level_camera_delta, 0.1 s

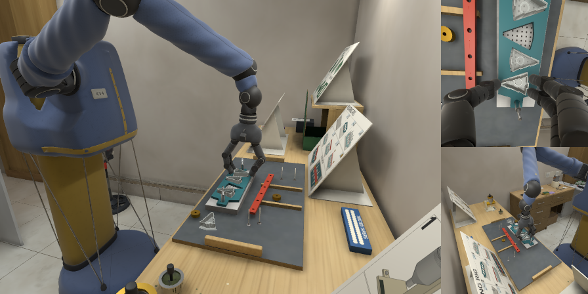R 74 362 845, -9 100 0, -95 -9 31, 53, tips 0 -38 176, 15 37 178, -15 37 178. Base. Camera 428, 0 31 95, 100 2 0

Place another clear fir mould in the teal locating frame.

R499501500500500496485t500508499i500494499m500493499 B500500500
